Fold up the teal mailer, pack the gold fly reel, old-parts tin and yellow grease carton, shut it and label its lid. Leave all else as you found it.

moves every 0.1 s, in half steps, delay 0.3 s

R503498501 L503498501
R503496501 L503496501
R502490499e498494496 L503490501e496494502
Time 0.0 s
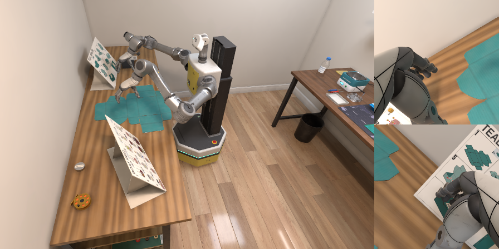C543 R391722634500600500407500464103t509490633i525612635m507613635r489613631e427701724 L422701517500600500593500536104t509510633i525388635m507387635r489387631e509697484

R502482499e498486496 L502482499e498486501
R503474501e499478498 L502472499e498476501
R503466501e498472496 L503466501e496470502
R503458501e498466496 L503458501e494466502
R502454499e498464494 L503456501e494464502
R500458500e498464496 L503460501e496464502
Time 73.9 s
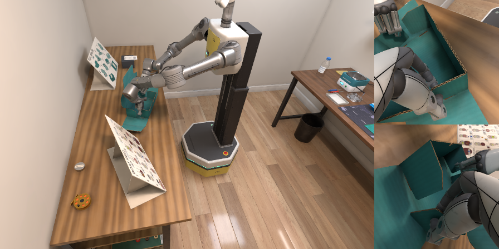C543 R427744589456589488523498403000t518540622i520554621m507549568r489546560e486700694 L435745531505598479493480402000t518459621i520445622m507451568r489453560e494642487

Rt503528484 Lt504472486
R504512498500502500500t503528484 L502510499t504471485
R503512497500508511500t503528485 L499514498t504471485
R504514494499516522500t503528485 L498516496t504471485
R503514492498520527500t503528485 L498512496t504471485
R503512492498520527500t503528484 Lt504472486
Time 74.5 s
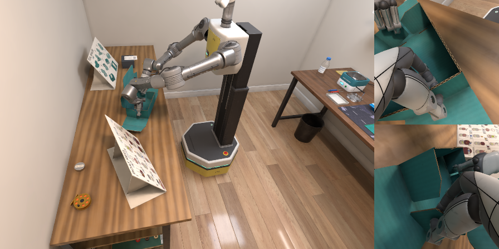C543 R427744589454588488522498402000t518540622i520554621m507549568r489546560e487700693 L434746531506598479492480402000t518459621i520445622m507451568r489453560e493645489

R502512490499520529500t503528484 L501512497t504472486
R501512491499520529500t503528484 Lt504472486i505522485
R501512491499520529500t503528484 Lt504472486
R501510491499520529500t503528484 Lt504471486
R501510491499522529500t503528484 Lt504472486
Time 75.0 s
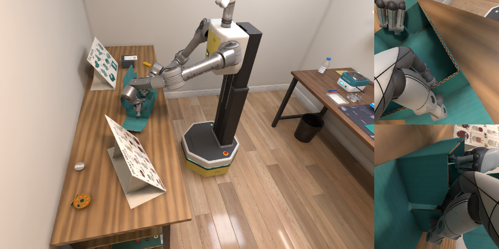C543 R427744587432573497504499400000t518540622i520554621m507549568r489546560e503715687 L433747531505598479492480402000t518460621i520445622m507451568r489453560e493646490

R499510492499520529500t503528484 Lt504472486
R502510495502512525500t503528484 Lt504471485
R504510498503504523500t503528484 Lt504471485
R502508499504500520500t503528484e533516482 Lt504471485
R504510498504500520500t503527486i505478484e527512487 Lt504471485e496504506
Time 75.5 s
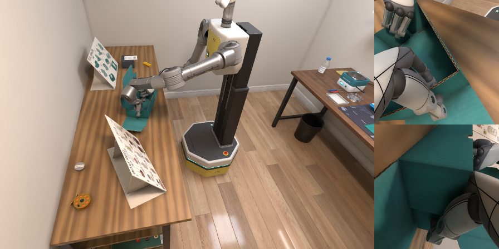C543 R426744586416553509487496401000t518541622i520554621m507549568r489546560e523727672 L433747531505598479492480402000t518460621i520445622m507451567r489453560e493646490

Rt503527485 Lt504471485
Rt503527485i505478483 Lt504471485
R503512501503500516500t503527485 Lt504471485
Rt503527485 Lt505471486
Rt503527485 Lt505471486i505521486
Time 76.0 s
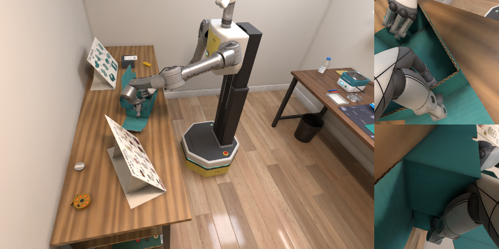C543 R426744585412547511486497401000t518541622i520554622m507549568r489546560e527729670 L433747531505598479492480402000t518460621i520445622m507451567r489453560e492645490

R501512502t503528485 Lt505471485
Rt503528485 L501510497t503479491i503516491
Rt503528485 L501504497t501494498i501505498
Rt503528485 L502498499500500500500t500501500i500499500
Rt503528485 L502496499
Rt503528485 L501488497t500501500
Rt503527485 L501464497t500501500i500499500
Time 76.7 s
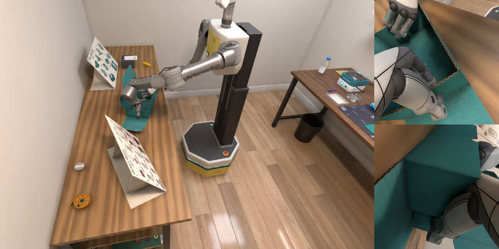C543 R426744585412547511486497401000t518541622i520554622m507549568r489546560e527729670 L433747531505598479492480402000t518460621i520445623m507451567r489453560e492645490

Rt503527485 L501442497t499503500i499497500
Rt503527485 L500430496501498502500t499508500i498489500m500501504r500502504e505452485
Rt503527485 L500434489503492501500t498510500i498486500m500501506r500501505e511452480
Rt503527485 L498450470506476504500t498512501i498486501m499500506r500501506e524464464
Rt503527485 L498468453509460507500t498510501i498489501m499500507r500501506
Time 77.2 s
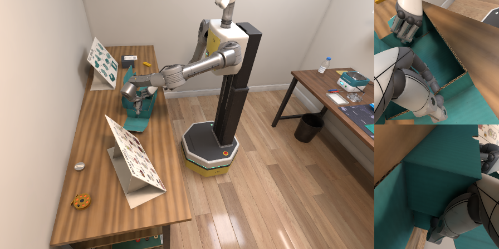C543 R426744584412547510487497401000t518541622i520554622m507549568r489546560e527729670 L433739530505598479492480402000t518463622i520443622m507451567r489453560e494640487

Rt503527485 L498478444511452506500t499506500m500500506
Rt503527485 L498480444512452508500t500501500m500501505r500501504
Rt503527485 L499482446512454508500i500499500r500501502e544482455
Rt503527485 L499482446512454508500e542480461
Rt503527485 L498482449512454508500t500499500e542478465
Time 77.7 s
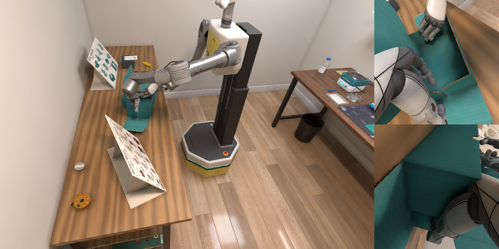C543 R426744584412547510487497401000t518541622i520554622m507549568r489546560e527729670 L433727522505599487519486403024t515478622i517424623m507452578r489456569e502630476

Rt503527485 L498482453510458509500e534478473
Rt503527485 L500490474507474506500e520488485
Rt503527485 L501498493e505500496
Rt503527485
Rt503527485
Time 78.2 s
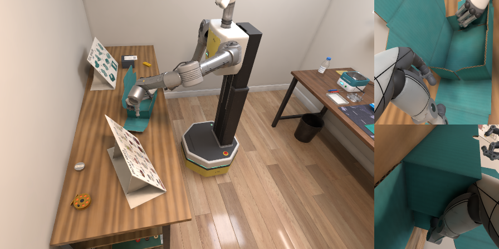C543 R426744584412547510487497401000t518541622i520554622m507549568r489546560e527729670 L432723508500600499559499419023t515477622i517423624m507453580r489456571e513623465

Rt503527485
Rt503527485
Rt503527485 L502498504
Rt503527485
Rt503527485
Rt503527485
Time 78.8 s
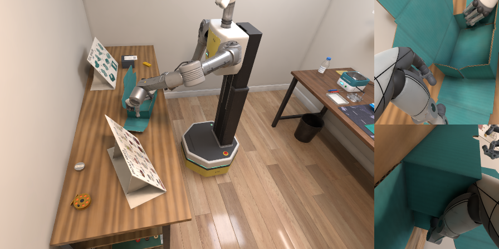C543 R426744584412547510487497401000t518541622i520554622m507549568r489546560e527729670 L432722506500600500562500421022t515477622i517423624m507453580r489456571e514623465

Rt503527485
Rt503527485
Rt503527485 Le505514496
Rt503527485 Le513536486
Rt503527485 L502500504e523558477
Rt503527485e544510475 Le527566478
Rt503527485 Le525568483
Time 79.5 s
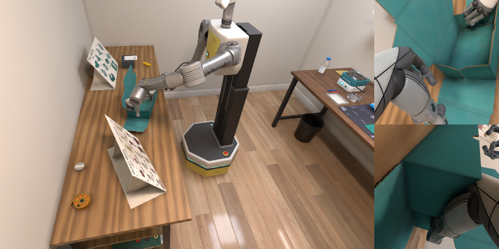C543 R426744584412547510487497401000t518541622i520554622m507549568r489546560e527729670 L432722507500600500562500421022t515477622i517423624m507453580r489456571e515623464

Rt503527485 Le525570487
Rt503527485 Le525576492
Rt503527485 Le524582496
Rt503527485 Le518578501
Rt503527485 Le515580509
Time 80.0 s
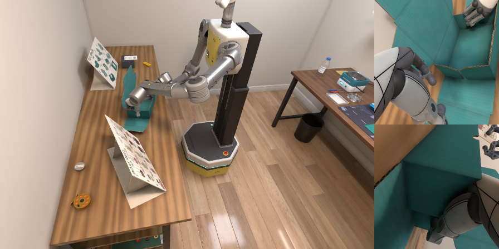C543 R426744584412547510487497401000t518541622i520554622m507549568r489546560e527729670 L432722507500600500562500421022t515476622i517423624m507453580r489456571e522639459

Rt503527485 L499498503e515584515
Rt503527485 Le510576519
Rt503527485 Le504548516
Rt503527485
Rt503527485
